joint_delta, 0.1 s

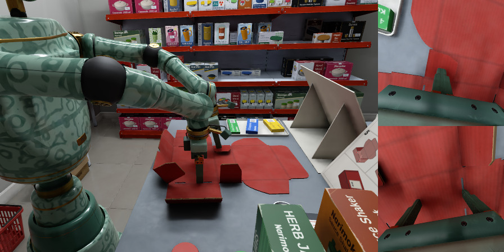R joints 94 5 -121 62 -97 73 -149, 548 -53 865, 1 0 -100, 5 -100 0, 99. L joints 89 13 -109 61 102 -65 73, 620 88 875, 25 -8 -96, 3 -99 9, 0. Torso joints 348. Base. Camera 561 -674 1301, -6 91 -41, 100 5 -3

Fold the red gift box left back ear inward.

R491494496490497496500501 L536543507578535455522501 B500500500
